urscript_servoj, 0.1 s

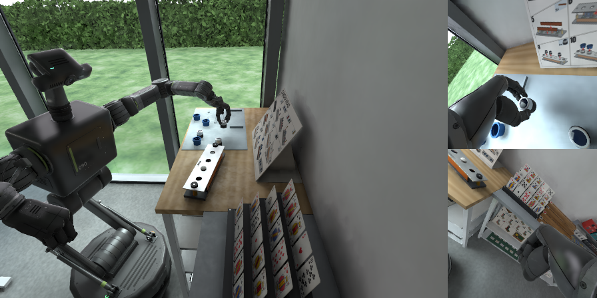R joints 120 93 -78 137 -82 80 -152, 343 -306 167, 0 0 -100, 94 33 0, 0, tips 21 44 80, 17 48 125, 6 43 74, -10 40 66, -22 39 59. L joints 123 86 -104 106 57 -91 78, 450 547 95, 0 0 -100, -49 -87 0, 24, tips 15 -27 124, 24 -67 125, 5 -66 125, -10 -42 57, -22 -42 51. Torso joints 182. Base. Camera 837 -506 654, -29 78 -55, 94 33 -3
servoj([2.1001, 1.6302, -1.3546, 2.3965, -1.4390, 1.3991, -2.6579]) # right
rq_move(255) # right
set_thumb([0.021, 0.044, 0.080]) # right
set_index([0.017, 0.048, 0.125]) # right
set_middle([0.006, 0.043, 0.074]) # right
set_ring([-0.010, 0.040, 0.066]) # right
set_little([-0.022, 0.039, 0.059]) # right
servoj([2.1448, 1.4969, -1.8230, 1.8534, 1.0030, -1.5952, 1.3597]) # left
rq_move(191) # left
set_thumb([0.015, -0.027, 0.124]) # left
set_index([0.024, -0.067, 0.125]) # left
set_middle([0.005, -0.066, 0.125]) # left
set_ring([-0.010, -0.042, 0.057]) # left
set_little([-0.022, -0.042, 0.051]) # left
set_torso([0.182])
set_base([0.000, 0.000, 0.0000])

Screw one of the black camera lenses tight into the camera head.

set_middle([0.006, 0.043, 0.075]) # right
servoj([2.1447, 1.4902, -1.8212, 1.8592, 1.0054, -1.6033, 1.3693]) # left
rq_move(230) # left
set_thumb([0.018, -0.049, 0.117]) # left
set_index([0.022, -0.055, 0.122]) # left
set_middle([0.006, -0.058, 0.122]) # left
set_ring([-0.010, -0.042, 0.056]) # left
set_little([-0.021, -0.041, 0.051]) # left
set_base([0.000, 0.000, 0.0002])
